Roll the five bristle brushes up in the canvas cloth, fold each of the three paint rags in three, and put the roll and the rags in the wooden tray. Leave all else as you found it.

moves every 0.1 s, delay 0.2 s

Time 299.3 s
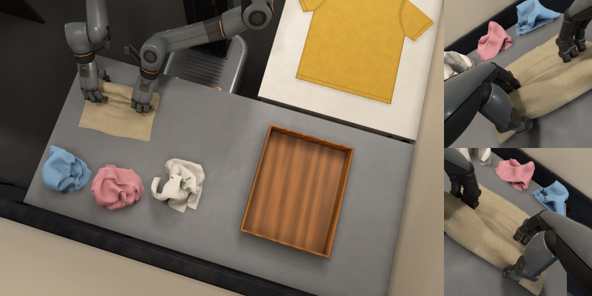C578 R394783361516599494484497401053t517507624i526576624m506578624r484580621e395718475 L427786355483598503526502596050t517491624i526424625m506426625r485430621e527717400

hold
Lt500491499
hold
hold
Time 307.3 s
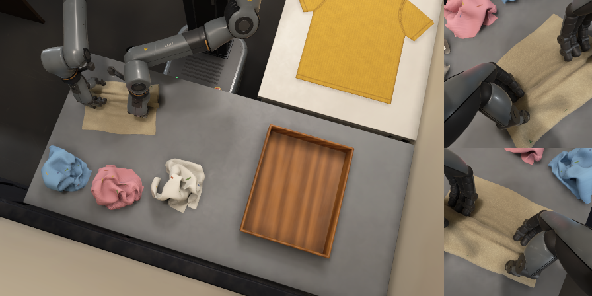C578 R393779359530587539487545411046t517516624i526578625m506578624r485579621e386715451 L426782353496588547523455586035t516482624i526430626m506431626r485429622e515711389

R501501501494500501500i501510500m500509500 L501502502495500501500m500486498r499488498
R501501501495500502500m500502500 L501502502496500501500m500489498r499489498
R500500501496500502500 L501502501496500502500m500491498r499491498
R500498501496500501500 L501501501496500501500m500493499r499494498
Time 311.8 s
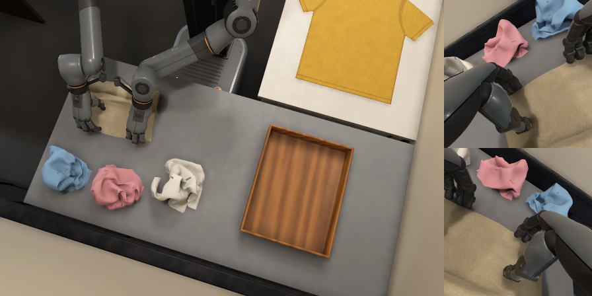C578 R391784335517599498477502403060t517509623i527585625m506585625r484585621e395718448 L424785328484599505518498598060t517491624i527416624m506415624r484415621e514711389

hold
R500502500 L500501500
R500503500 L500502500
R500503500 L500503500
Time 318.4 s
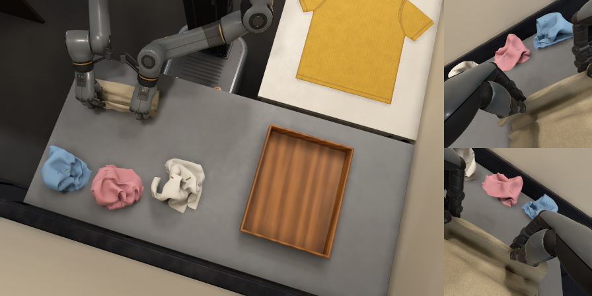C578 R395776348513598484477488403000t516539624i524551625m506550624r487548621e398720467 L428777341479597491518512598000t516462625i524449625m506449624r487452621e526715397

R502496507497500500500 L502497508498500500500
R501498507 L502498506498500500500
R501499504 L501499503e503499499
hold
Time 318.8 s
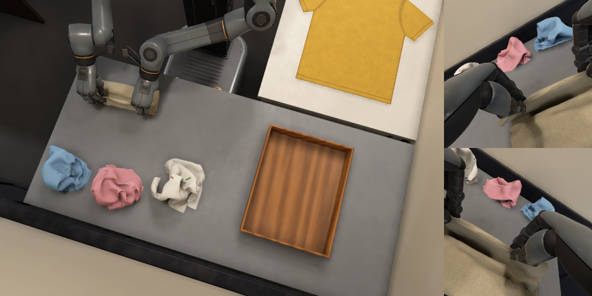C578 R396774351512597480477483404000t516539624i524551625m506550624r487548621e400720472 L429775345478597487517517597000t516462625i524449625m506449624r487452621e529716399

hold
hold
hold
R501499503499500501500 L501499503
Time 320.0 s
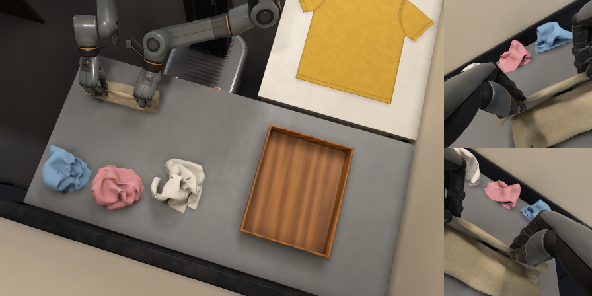C578 R397773357511596475477478405000t516539624i524551625m506550624r487548621e404719480 L430774351477596483517521596000t516462625i524449625m506449624r487452621e532717402

R503501509499500501500 L503501509498500500500
R503501508498499500500 L503501509498500500500
R503501509498499500500 L502501508
R502501509 L502501508499500501500
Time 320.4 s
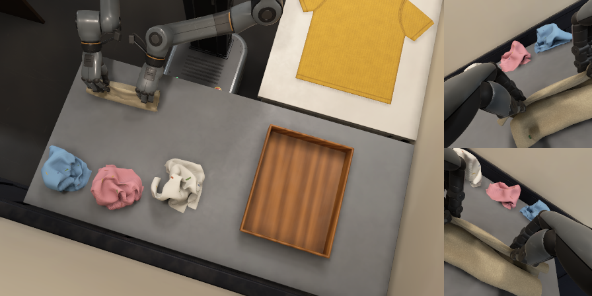C578 R399773361510596473478476406000t516539624i524551625m506550624r487548621e406718484 L432775355476595480517524595000t516462625i524449625m506449624r487452621e534718405

R502501508499500501500 L503501508498500501500e504500501
R502501507498500501500 L503501508
R503501506 L501501506499500500500
L501501504
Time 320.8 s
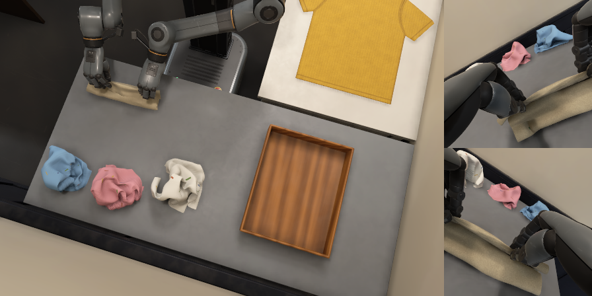C578 R399773365509595471479473406000t516539624i524551625m506550624r487548621e408717488 L433775358475594478517527595000t516462625i524449625m506449624r487452621e536718406

R500500501 L500500501
hold
R500500500
hold
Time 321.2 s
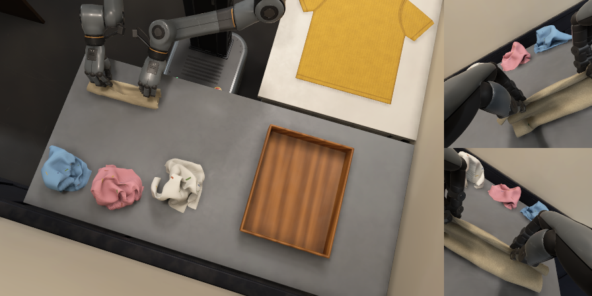C578 R400774366509595470479473406000t516539624i524551625m506550624r487548621e409717490 L433775359476594477517527595000t516462625i524449625m506449624r487452621e536718407

hold
R501501502 L501501502
R501502504499500500500 L501502505499500501500
R502502507 L502502507
R502502508499500500500 L503502508499500500500
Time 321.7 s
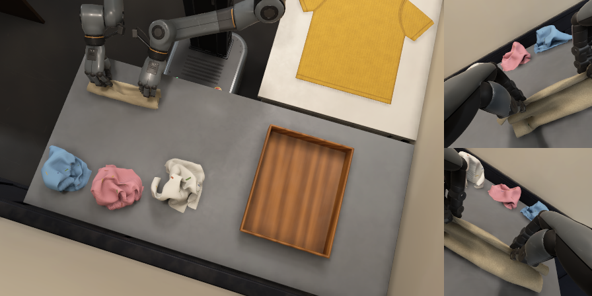C578 R400774366509595470479473406000t516539624i524551625m506550624r487548621e409717490 L433775359475594477517527595000t516462625i524449625m506449624r487452621e536718407

R503502507498500501500 L503503508498500500500
R503503507 L503504508
R502504507499500500500 L502504507499500500500
R502504507499500500500 L502504507
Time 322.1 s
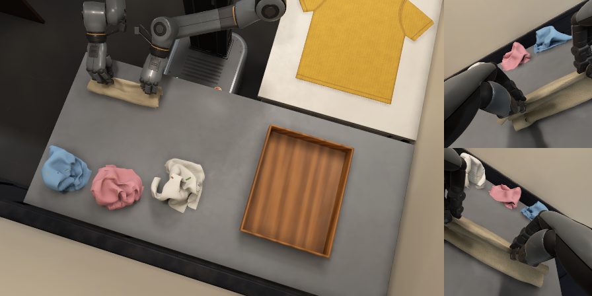C578 R401775369509594468479470407000t516539624i524551625m506550624r487548621e411716493 L434776363475594475516529594000t516462625i524449625m506449624r487452621e537719409

R502506508 L502505507
R502506507 L503505507
R502505507 L502505507
R502505507 L502506507
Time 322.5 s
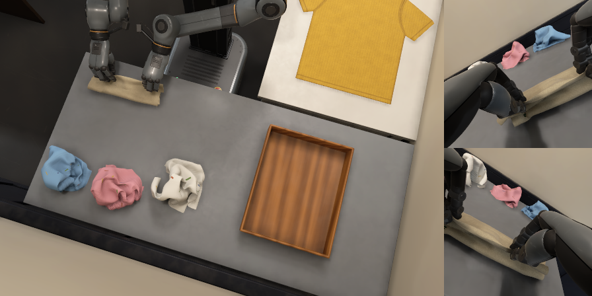C578 R402777372508594467479469407000t516539624i524551625m506550624r487548621e414715495 L435778366475593474516530594000t516462625i524449625m506449624r487452621e538719410

R502505506 L502505506
R502504505 L501504505
R501502503
hold
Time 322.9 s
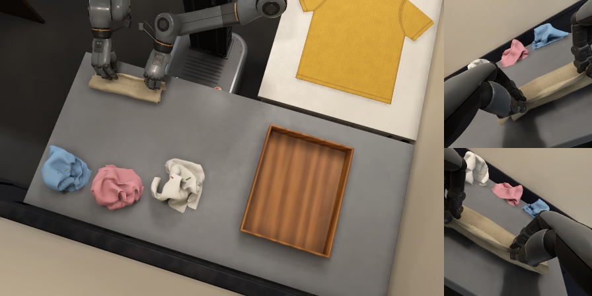C578 R403779375508594467479469407000t516539624i524551625m506550624r487548621e415714497 L436781369475593474516530594000t516462625i524449625m506449624r487452621e538719412

hold
hold
hold
hold
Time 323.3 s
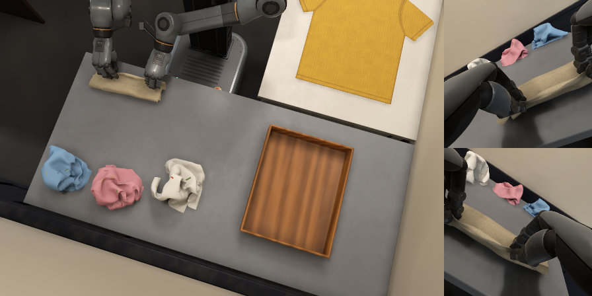C578 R403780376508594467479469407000t516539624i524551625m506550624r487548621e416714497 L436781369475593474516530594000t516462625i524449625m506449624r487452621e538719412

R500500501 L501500501
R500500501501500499500t503524490i499488495m500498498r500505501 L501500502501500500500t504476489i499512494m500503497r500496501
R500499502502500499500t501502497i501506500m500511500r499515501 L500499502502500500500t502497497i501495500m500489500r499485502
R501499502503500499500t501483499i502520500m500523501r498524501 L500499502503500499500t501517499i502481500m500478501r498476501
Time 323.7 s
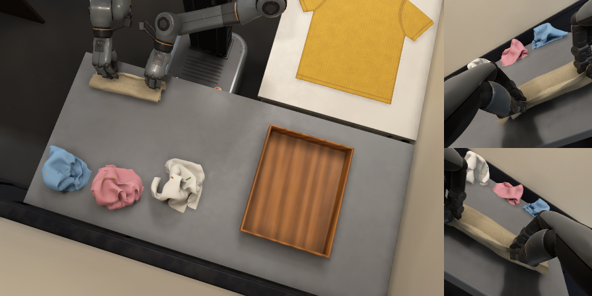C578 R403780376508594467479469407000t516539624i524551625m506550624r487548621e415714497 L436781369475593474516530594000t516462625i524449625m506449624r487452621e538719412

R501499503503500499500t501477500i502521500m500519500r498518500 L500499502503500499500t501522500i502478500m500481501r498482500
R500498502502500500500t500478501i502519499m500515500r499509499 L500498502502500499500t500521500i502481499m500486500r499491499
R500499503503500500500t500490500i501508499m500506500r499507499 L500499503502500499500t500510500i501491499r499493499
R500499503503500499500t500498500 L500499503503500499500t500503500i500498500
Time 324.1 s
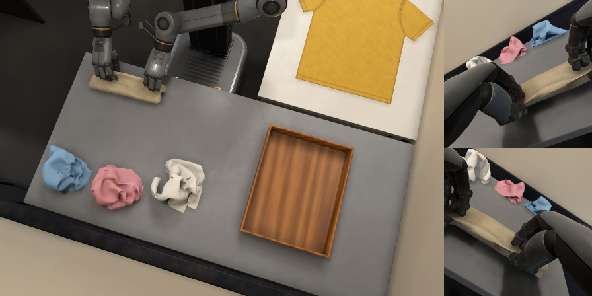C578 R403779377510595470478473406024t517528623i525567625m506569625r485569622e414714498 L436781370476594478517527595024t517473624i525433625m506431625r486431622e539719413

R500499502502500499500r500504500 L500499502e501499497
R500499502502500499500 L500498502502500500500t500499500r500499500
R501498502503500499500 L500498501503500499500
R501497501504500499500 L500498501504500499500
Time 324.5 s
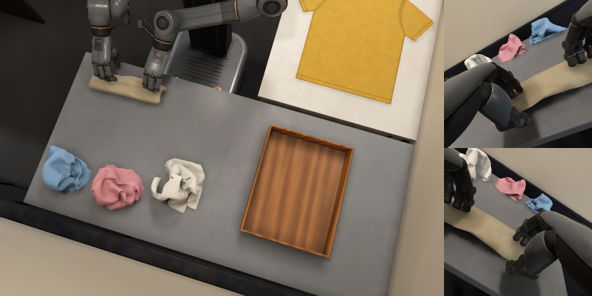C578 R403779378511596474478477405040t517518624i526575624m506575625r485575621e412713498 L436780372477595481517523596041t517482623i526425625m506425625r485425621e539719413

R500497500505500499500 L499497500505500499500
R499496499505500499500 L500496498505500498500
R499495498505500498500 L499495497505500498500
R499496499506500498500 L499495498506500498500
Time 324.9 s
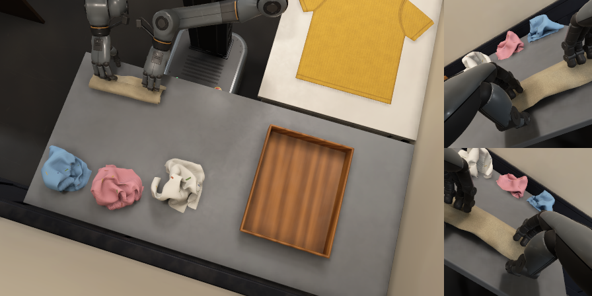C578 R403778379512597480478483404040t517519624i526575624m506575625r485575621e410713498 L436780372478597487517517597040t517481623i526425625m506425625r485425621e539719412

R499496499505500499500 L499496499505500499500
R500496499504500499500 L500497499504500499500
L500498500
R500499500
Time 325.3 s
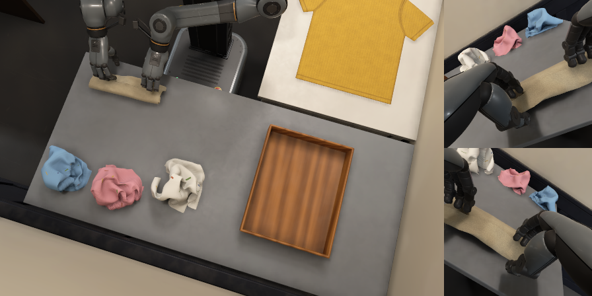C578 R403776379514598487478491403040t517519624i526575624m506575625r485575621e406714496 L436778372480598495518509598040t517481623i526425625m506425625r485425621e538719412

hold
L500500500
hold
R500502499502500500500 L500502499501500500500
R500503499503500499500 L500503498503500499500
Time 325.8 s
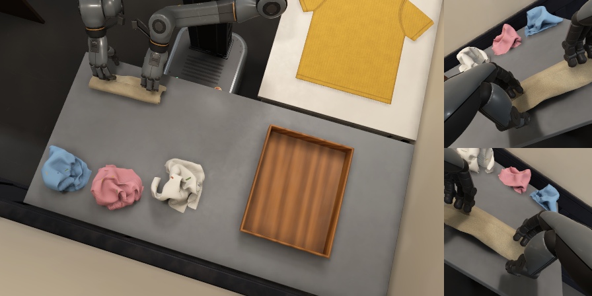C578 R403776379515598489478493403040t517519624i526575624m506575625r485575621e405714495 L436777372481598497518507598040t517481623i526425625m506425625r485425621e538719412

R499504498503500499500 L500504498504500499500
R499505499504501499500 L499505499504500499500
R500504501e494500496 L500505501503500499500
R501503503502500499500e495499500 L501504502
